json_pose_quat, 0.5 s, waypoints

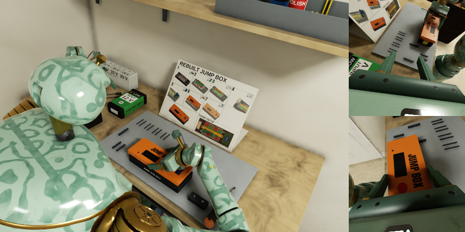R 415 35 77, -9 79 -61, 99 12 0, 95. L 454 401 201, 25 -77 -58, -95 -30 0, 54. Base. Camera -56 -440 804, 59 52 -61, 69 -72 5
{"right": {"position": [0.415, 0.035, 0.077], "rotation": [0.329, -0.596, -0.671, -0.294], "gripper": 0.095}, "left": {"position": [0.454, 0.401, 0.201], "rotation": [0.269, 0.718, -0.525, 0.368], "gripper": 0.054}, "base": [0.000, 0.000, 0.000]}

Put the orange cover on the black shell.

{"right": {"position": [0.416, 0.034, 0.068], "rotation": [0.324, -0.599, -0.671, -0.292], "gripper": 0.086}, "left": {"position": [0.453, 0.401, 0.202], "rotation": [0.268, 0.719, -0.526, 0.366]}, "base": [0.001, 0.000, 0.000]}
